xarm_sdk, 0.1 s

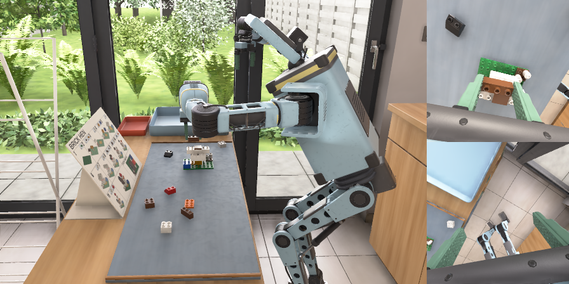R 459 -320 1111, 0 0 -100, -38 -93 0, 110. L 517 192 884, 1 0 -100, -88 -47 0, 47. Base. Camera -136 1547 1446, 36 -86 -36, -92 -38 0
right.set_servo_cartesian([458.7, -320.2, 1110.6, 180.0, 0.2, -22.2])
right.set_gripper_position(850)
left.set_servo_cartesian([517.2, 192.3, 884.4, -179.8, -0.3, -62.0])
left.set_gripper_position(360)
base.move(0.0, 0.0, 0.0)

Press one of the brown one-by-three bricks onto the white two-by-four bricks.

right.set_servo_cartesian([458.6, -320.0, 1110.3, 180.0, 0.2, -22.2])
left.set_servo_cartesian([494.1, 185.0, 877.4, -180.6, -0.4, -62.9])
left.set_gripper_position(292)
base.move(0.0, 0.1, 0.0)
